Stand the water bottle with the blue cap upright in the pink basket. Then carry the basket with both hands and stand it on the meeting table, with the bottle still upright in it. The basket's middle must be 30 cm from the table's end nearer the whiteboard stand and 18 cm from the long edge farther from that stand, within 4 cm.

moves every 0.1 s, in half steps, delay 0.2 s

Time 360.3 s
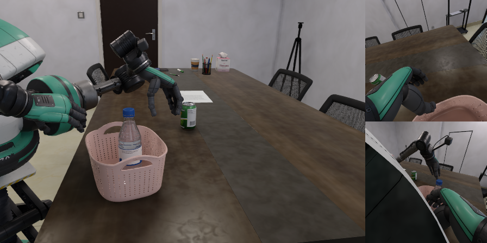C519 R425565417489579560588480542057t515511624i521583625m504583625r487584621l472586610e358560315 L488565447509594468410494457057t515489624i521417625m504418625r488416621l473414609e450556528

done
